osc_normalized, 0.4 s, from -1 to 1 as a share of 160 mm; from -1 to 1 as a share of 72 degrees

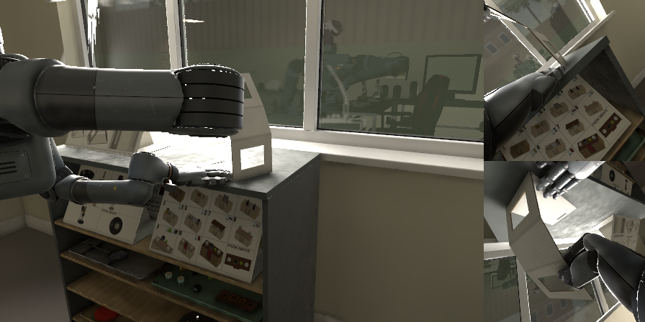R 579 80 1069, 93 34 16, -14 70 -70, 0, tips 16 36 122, 24 51 123, 6 49 123, -13 48 122. L 499 55 801, 40 10 -91, -89 -19 -41, 29, tips 58 -103 74, 33 -144 95, 6 -153 101, -22 -144 98. Base. Camera 130 -829 1192, 46 84 -28, 87 -49 -2

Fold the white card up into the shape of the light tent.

[-0.043, 0.308, -0.123, -0.217, -0.029, -0.002, 1.00, 0.000, 0.000, 0.000, 0.000, 0.000, 0.000, 0.000, 0.000, 0.000, 0.000, 0.000, 0.000, 0.000, 0.000, 0.000, 0.000, 0.000, 0.000, 0.45, 0.000, 0.000, 0.000, 0.000, 0.014, 0.015, 0.000, 0.000, 0.000, 0.000, 0.002, -0.011, 0.000, 0.000, 0.000]
